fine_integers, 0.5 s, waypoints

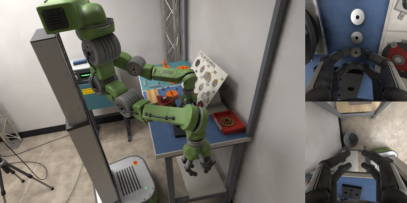R 286 -576 131, 10 -2 -99, -97 24 -10, 25, tips 18 -20 146, 18 21 147, -18 21 147, -18 -20 147. L 509 -143 17, 0 0 -100, 97 -23 0, 20, tips 19 18 146, 18 -19 147, -18 -7 143, -18 6 143. Base. Camera 9 -951 759, 27 79 -56, 92 -38 -11
28610,-57573,13084,-18933,24184,-1134,2497,1833,-2027,14640,1842,2070,14657,-1842,2065,14656,-1842,-2039,14666,50948,-14344,1715,24640,19457,-47,2019,1875,1765,14627,1842,-1855,14655,-1842,-664,14280,-1842,613,14289,0,0,0

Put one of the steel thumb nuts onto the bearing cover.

28611,-57574,13081,-18941,24193,-1155,2492,1829,-2025,14644,1842,2065,14662,-1842,2061,14661,-1842,-2039,14652,48755,-13587,11730,21807,22619,52,519,1872,715,14256,1842,-278,14089,-1842,-256,14050,-1842,208,14047,2,2,-1
